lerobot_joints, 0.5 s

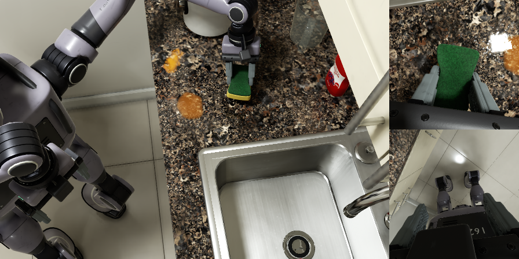R joints 152 2 -112 70 -27 99 -119, 341 0 1189, 0 0 -100, 0 -100 0, 94. L joints -1 107 2 83 122 -80 110, 407 535 983, 25 -24 -94, -88 -47 -11, 48. Torso joints 293. Camera 672 -30 1905, -27 35 -90, 80 60 0
{"right_j1.pos": 151.9, "right_j2.pos": 1.6, "right_j3.pos": -111.5, "right_j4.pos": 69.7, "right_j5.pos": -27.0, "right_j6.pos": 99.5, "right_j7.pos": -119.1, "right_grip.pos": 100, "left_j1.pos": -1.1, "left_j2.pos": 106.7, "left_j3.pos": 2.0, "left_j4.pos": 83.1, "left_j5.pos": 122.2, "left_j6.pos": -80.0, "left_j7.pos": 110.1, "left_grip.pos": 51, "t1.pos": 293.1}

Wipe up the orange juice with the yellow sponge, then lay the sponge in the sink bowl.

{"right_j1.pos": 151.9, "right_j2.pos": 1.6, "right_j3.pos": -111.5, "right_j4.pos": 69.7, "right_j5.pos": -27.0, "right_j6.pos": 99.5, "right_j7.pos": -119.1, "right_grip.pos": 100, "left_j1.pos": 30.4, "left_j2.pos": 108.6, "left_j3.pos": -26.7, "left_j4.pos": 96.2, "left_j5.pos": 125.1, "left_j6.pos": -85.4, "left_j7.pos": 94.4, "left_grip.pos": 50, "t1.pos": 293.0}
